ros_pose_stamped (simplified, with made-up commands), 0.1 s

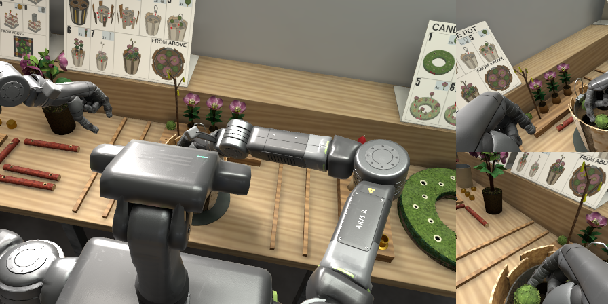R 448 110 1040, -24 45 -86, 87 49 2, 16, tips 15 26 125, 15 69 126, 6 45 63, -10 43 56, -22 41 51. L 418 290 1177, 4 -39 -92, -95 28 -16, 22, tips 15 -21 124, 15 -73 126, 6 -43 74, -10 -40 66, -21 -39 60. Base. Camera -194 -88 1796, 68 8 -73, 17 -98 6
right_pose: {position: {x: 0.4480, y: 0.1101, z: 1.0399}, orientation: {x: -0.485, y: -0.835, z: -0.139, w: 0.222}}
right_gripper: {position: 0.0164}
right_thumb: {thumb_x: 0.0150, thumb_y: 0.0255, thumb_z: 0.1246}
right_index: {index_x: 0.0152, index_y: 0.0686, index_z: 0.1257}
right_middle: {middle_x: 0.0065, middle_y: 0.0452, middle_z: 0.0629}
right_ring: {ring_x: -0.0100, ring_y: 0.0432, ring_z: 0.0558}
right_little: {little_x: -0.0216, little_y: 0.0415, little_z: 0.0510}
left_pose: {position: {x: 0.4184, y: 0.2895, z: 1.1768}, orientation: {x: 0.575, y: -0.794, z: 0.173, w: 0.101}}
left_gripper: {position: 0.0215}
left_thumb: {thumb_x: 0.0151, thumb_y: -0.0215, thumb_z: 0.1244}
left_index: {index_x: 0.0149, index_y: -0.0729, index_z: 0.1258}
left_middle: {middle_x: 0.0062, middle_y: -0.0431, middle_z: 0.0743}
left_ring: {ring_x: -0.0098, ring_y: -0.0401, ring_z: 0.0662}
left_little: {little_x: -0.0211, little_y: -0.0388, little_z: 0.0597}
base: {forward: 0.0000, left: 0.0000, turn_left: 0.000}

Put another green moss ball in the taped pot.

right_pose: {position: {x: 0.4468, y: 0.1087, z: 1.0297}, orientation: {x: -0.483, y: -0.835, z: -0.139, w: 0.223}}
right_gripper: {position: 0.0012}
right_thumb: {thumb_x: 0.0153, thumb_y: 0.0355, thumb_z: 0.1226}
right_index: {index_x: 0.0164, index_y: 0.0588, index_z: 0.1236}
right_middle: {middle_x: 0.0065, middle_y: 0.0445, middle_z: 0.0626}
right_ring: {ring_x: -0.0101, ring_y: 0.0435, ring_z: 0.0556}
right_little: {little_x: -0.0212, little_y: 0.0415, little_z: 0.0510}
left_pose: {position: {x: 0.4186, y: 0.2892, z: 1.1768}, orientation: {x: 0.575, y: -0.794, z: 0.172, w: 0.101}}
left_gripper: {position: 0.0213}
left_thumb: {thumb_x: 0.0150, thumb_y: -0.0216, thumb_z: 0.1244}
left_index: {index_x: 0.0148, index_y: -0.0724, index_z: 0.1257}
left_middle: {middle_x: 0.0061, middle_y: -0.0433, middle_z: 0.0746}
left_ring: {ring_x: -0.0098, ring_y: -0.0401, ring_z: 0.0659}
left_little: {little_x: -0.0209, little_y: -0.0388, little_z: 0.0597}
base: {forward: 0.0001, left: 0.0000, turn_left: 0.000}
